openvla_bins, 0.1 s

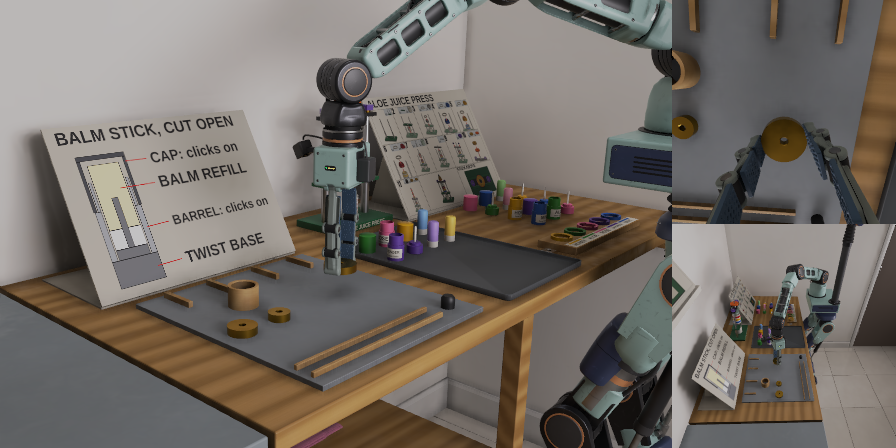R 7 52 1232, -2 97 25, 38 -23 90, 51. Base. Camera 441, 1 -97 -26

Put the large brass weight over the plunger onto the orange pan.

128 128 128 128 128 128 83 128 128 128
